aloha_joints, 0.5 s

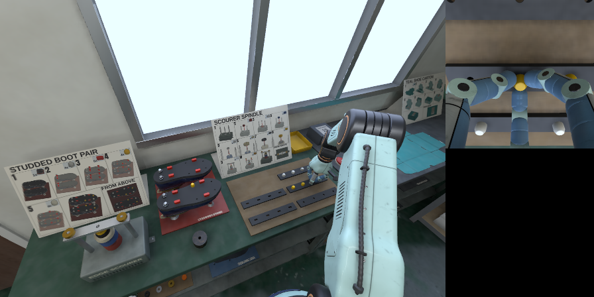R joints 44 57 75 6 44 -108, 424 -430 32, 0 0 -100, 51 86 0, 11, tips 0 -13 146, 12 7 146, -12 7 146. Torso joints 309. Base. Camera 47 181 767, 69 -26 -68, -35 -94 0
[0.773, 0.997, 1.313, 0.097, 0.765, -1.883, 0.08, 0.000, -0.013, 0.146, 0.012, 0.007, 0.146, -0.012, 0.007, 0.146, 0.309, 0.000, 0.000, 0.000]

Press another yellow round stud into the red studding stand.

[0.771, 0.938, 1.342, 0.094, 0.796, -1.875, 0.00, 0.000, -0.003, 0.141, -0.001, -0.001, 0.138, 0.001, 0.000, 0.138, 0.309, 0.000, 0.000, 0.000]
